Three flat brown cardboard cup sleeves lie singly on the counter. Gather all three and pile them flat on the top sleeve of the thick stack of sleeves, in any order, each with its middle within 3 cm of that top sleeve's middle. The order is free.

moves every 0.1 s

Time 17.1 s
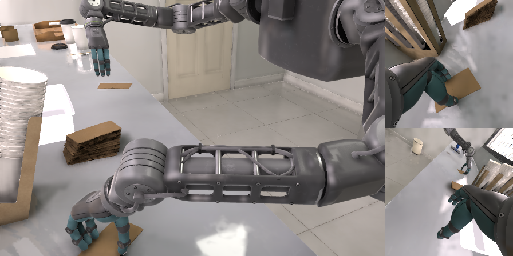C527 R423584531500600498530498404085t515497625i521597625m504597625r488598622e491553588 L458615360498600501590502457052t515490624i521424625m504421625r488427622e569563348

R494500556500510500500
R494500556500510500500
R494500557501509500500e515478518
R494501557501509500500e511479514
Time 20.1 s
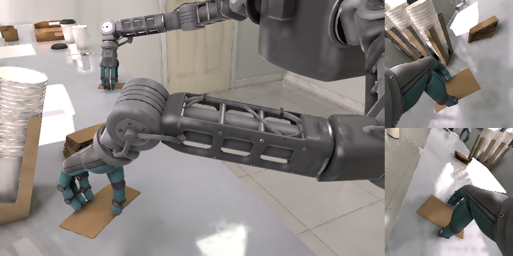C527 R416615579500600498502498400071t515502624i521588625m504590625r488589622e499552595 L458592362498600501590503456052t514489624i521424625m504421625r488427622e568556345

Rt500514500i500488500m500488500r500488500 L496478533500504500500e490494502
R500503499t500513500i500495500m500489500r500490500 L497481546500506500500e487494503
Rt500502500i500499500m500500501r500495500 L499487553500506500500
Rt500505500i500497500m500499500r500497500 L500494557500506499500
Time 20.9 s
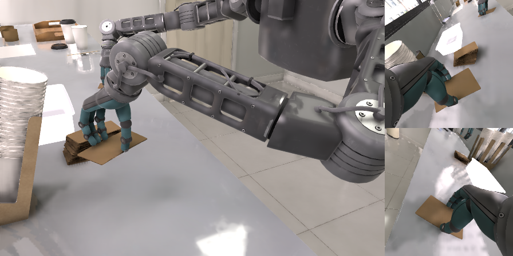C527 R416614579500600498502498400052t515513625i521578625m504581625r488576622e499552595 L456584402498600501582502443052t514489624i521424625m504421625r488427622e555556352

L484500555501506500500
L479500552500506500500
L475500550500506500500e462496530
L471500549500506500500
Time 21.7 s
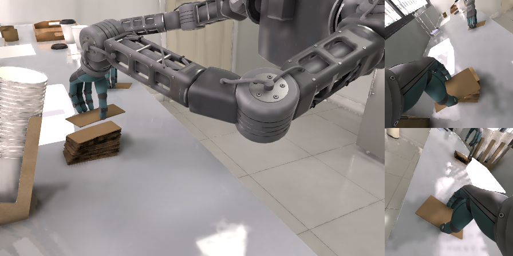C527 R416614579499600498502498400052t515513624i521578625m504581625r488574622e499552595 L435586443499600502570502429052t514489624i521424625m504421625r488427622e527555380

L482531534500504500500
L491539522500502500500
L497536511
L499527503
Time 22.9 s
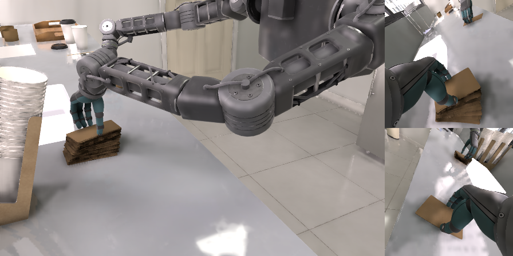C527 R417614579500600498502498400052t515513624i521578625m504581625r488574622e499551596 L430603453499600501568502426054t515488625i521421626m504418626r488421623e523559391

R499470501 L500492501t500516500i500482500m500485500r500484499
R499460500 L501486500t500512499i500489499r500489499
R500458499 L506478497t500504500r500493499
R500463499 L513472493
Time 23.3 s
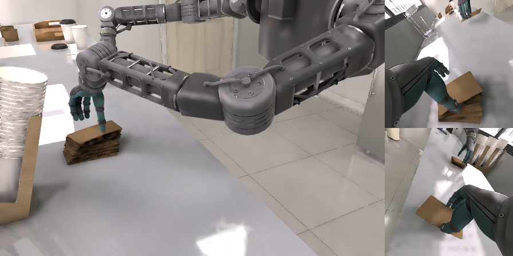C527 R417600579500600499502499400052t515513624i521578625m504581625r488574622e500545598 L431598454499600502567502426086t515505624i521403625m504404626r488404622e523558390

R500477500 L522467488
R500491500 L530466486
L537471483
L541477481
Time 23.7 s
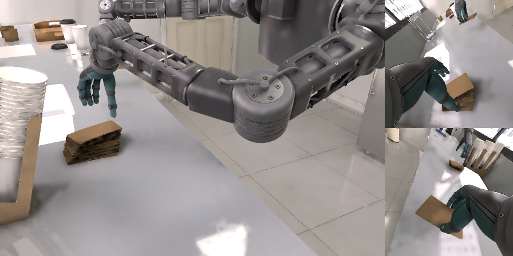C527 R417593579500600498502499400052t515513624i521578625m504581625r488574622e500542599 L442585448498600501568502426086t515504625i521403625m504404626r488402622e529556378

L544485480e527500463
L546491479
L547496478
L546497479
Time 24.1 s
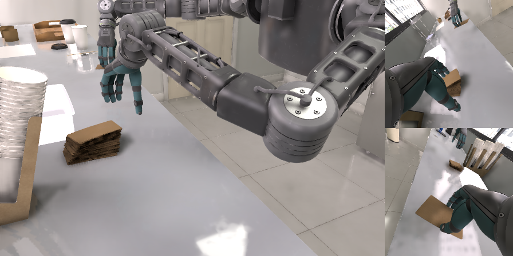C527 R417594579500600498502498400052t515513624i521578625m504581625r488574622e500543599 L460580440498600502568503426086t515504625i521403625m504404626r488402622e541557363

L544498480
L540498482
L532499485
L522499490
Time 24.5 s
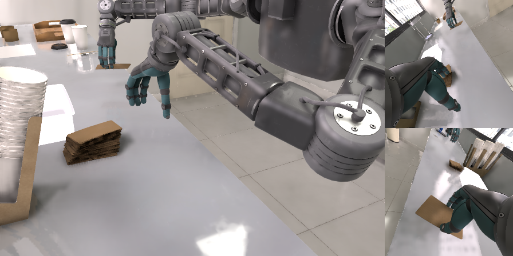C527 R417594579500600498502498400052t515513624i521578625m504581625r488574622e500543599 L474579433498600502568503426086t515504625i521403625m504404626r488402622e554558353

L511500495
hold
L500500500
hold
hold
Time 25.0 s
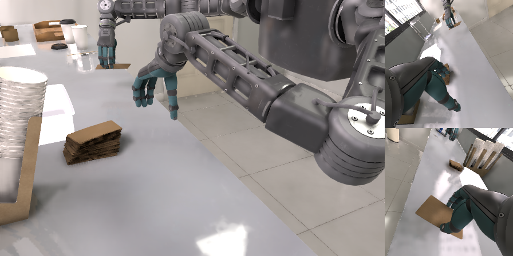C527 R417594579500600499502499400052t515513624i521578625m504581625r488574622e500543599 L479579431499600502568502426086t515504625i521403625m504404626r488402622e556558352

R501491494
R502482486500499500500
R503477471500496500500
R504479458499493500500
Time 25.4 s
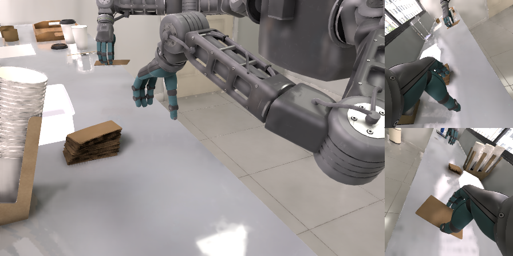C527 R417588574500600499504499400052t515513624i521578625m504581625r488574622e501541600 L479579431499600502567502426086t515504625i521403625m504404626r488402622e556558352

R506485447499491500500e494505495
R506492443500491500500e492509492
R507498441500490500500
R507500441499490500500
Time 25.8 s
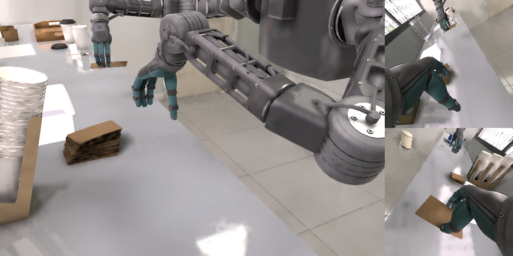C527 R420584549500600499519499402052t515513624i521578625m504581626r488574622e497544596 L479579431499600502568502426086t515504625i521403625m504404626r488402622e556558352

R507501441499490499500
R506500442499491499500
R506500442499491500500
R507500442500490500500
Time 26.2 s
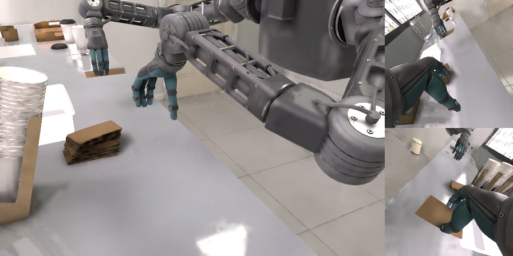C527 R423584525501600498532498405052t515513624i521578625m504581626r488574622e490553587 L479579431499600502568502426086t515504625i521403625m504404626r488402622e556558352

R507501441500490500500
R507500441499490500500
R507500442499490500500
R507500442500490500500
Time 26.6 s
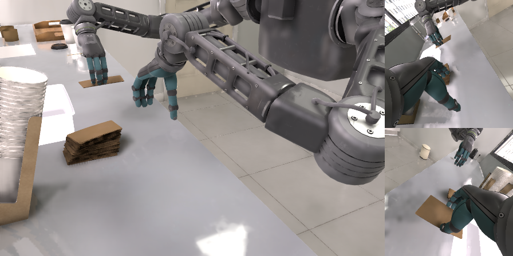C527 R425584501501600498545498411052t515513624i521578625m504581626r488574622e482559573 L479579431499600502568502426086t515504625i521403625m504404626r488402622e556558352

R506501441500491500500e480505460
R506500441500491500500
R507500442499491500500
R507501442500490500500
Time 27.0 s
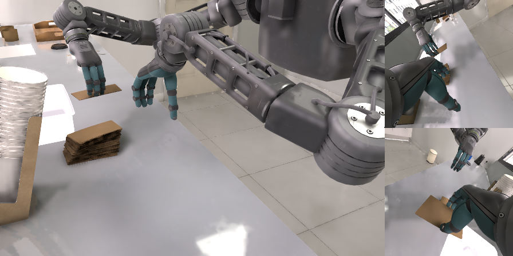C527 R428584478501600498556498417052t515513624i521578625m504581626r488574622e474561556 L479579431499600502568502426086t515504625i521403625m504404626r488402622e556558352

R507505442500490500500
R507509444500490500500
R506522453499492500500
R505534465500495501500
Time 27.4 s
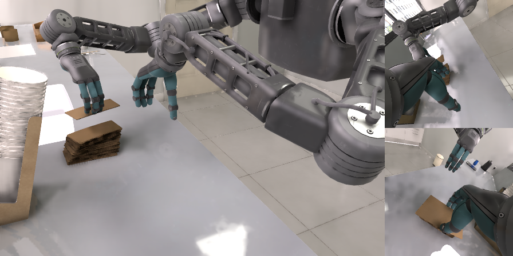C527 R430590457502600499566498425052t515513624i521578625m504581626r488574622e470561537 L479579431499600501568502426086t515504625i521403625m504404626r488402622e556558352

R503538481500498501500
R501532492
R499522499
R500512500
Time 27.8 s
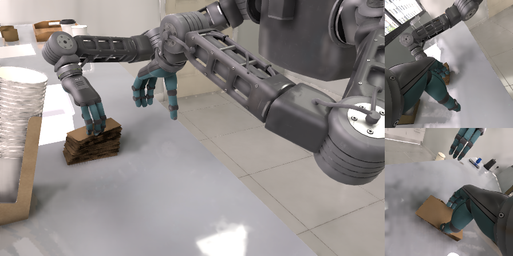C527 R431601453501600499567499426052t515513624i521578625m504581626r488574622e472565532 L479579431499600502567502426086t515504625i521403625m504404626r488402622e556558352

R500505500
hold
hold
R501501500t500509499i499496500m500498499r500502500
R501500500t500499501i499505501m500505500r500511501
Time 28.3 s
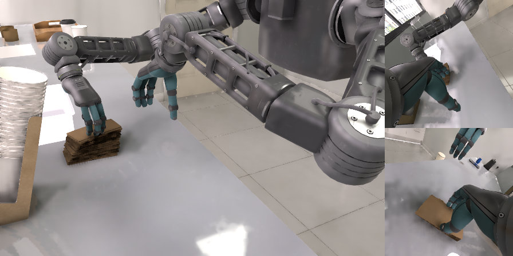C527 R430601453501600499567499426052t515513624i521578625m504581625r488574622e472566533 L479579431499600502568502426086t515504625i521403625m504404626r488402622e556558352

R500498500t500488501i499514501m500513500r500520500
R500496500t500483500i500517500m500515500r500520499
R500492500t500484499i500515499r500513499
R501485501t500493499i500507499
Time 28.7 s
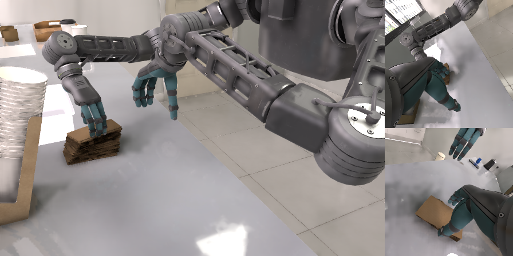C527 R431600453501600499567499426081t515499625i521595626m504596625r488596622e472565532 L479579431499600502568502426086t515504625i521403625m504404626r488402622e556558352

R504476505
R509469511e497493516
R516465520e499494526
R523465526e501496532
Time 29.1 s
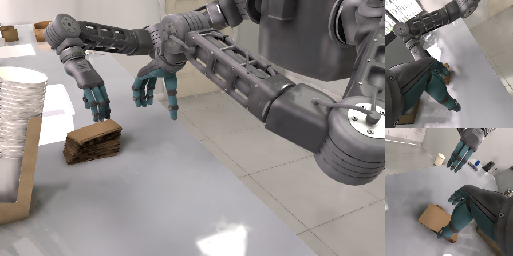C527 R434588457500600499567499426085t515497624i521597625m504597625r488597622e471563538 L479579431499600502568502426086t515504625i521403625m504404626r488402622e556558352

R527471530 L500500500
R528479531
R524489527
R517494520
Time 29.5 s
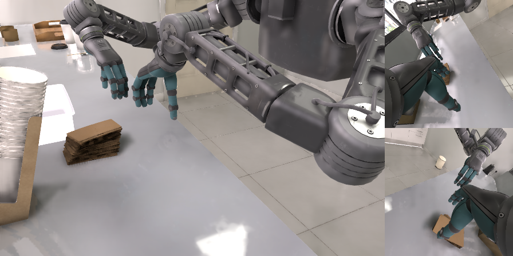C527 R445579469500600499567499426085t515497624i521597625m504597625r488597622e474563553 L479579431499600502567502426086t515504625i521403625m504404626r488402622e556558352

R509498510
R503499503
R500500500
hold
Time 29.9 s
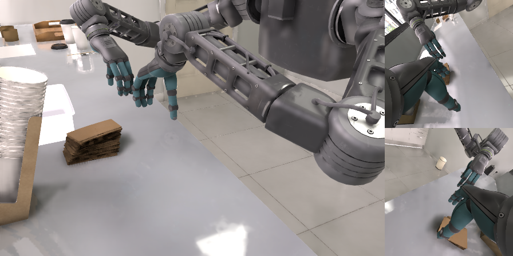C527 R447579472501600499567499426085t515497624i521597625m504597625r488597622e475564556 L479579431499600502568502426086t515504625i521403625m504404626r488402622e556558352

hold
hold
hold
hold
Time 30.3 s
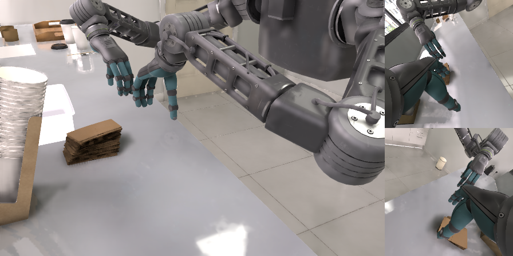C527 R447579472501600499567499426085t515497624i521597625m504597625r488597622e475564556 L479579431499600502568502426086t515504625i521403625m504404626r488402622e556558352

hold
hold
hold
hold
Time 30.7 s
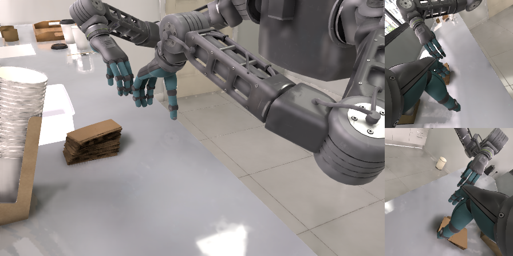C527 R447579472501600499567499426085t515497624i521597625m504597625r488597622e475564556 L479579431499600502568502426086t515504625i521403625m504404626r488402622e556558352

done
